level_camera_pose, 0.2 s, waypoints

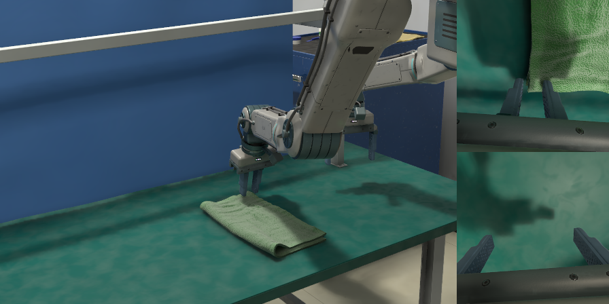R 295 580 1617, 0 100 0, -98 0 -18, 110. L 26 643 1577, -12 97 21, -86 0 -51, 26. Camera 671, -1 32 95, 100 4 0
R574645654500600500402500482110 L507661644488597521414500449026

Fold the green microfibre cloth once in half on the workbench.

L511662650488597521414500449026
